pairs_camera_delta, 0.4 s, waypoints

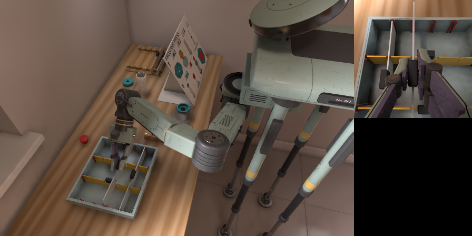R -215 174 929, -17 98 9, -97 -18 16, 11. Base. Camera 910, 0 -67 -74

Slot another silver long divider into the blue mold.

position x=+1 y=+11 z=+12 rotation rx=+0.1 ry=+0.1 rz=+0.2 grip=-11 | base forward=+0 left=+0 turn_left=+0.0
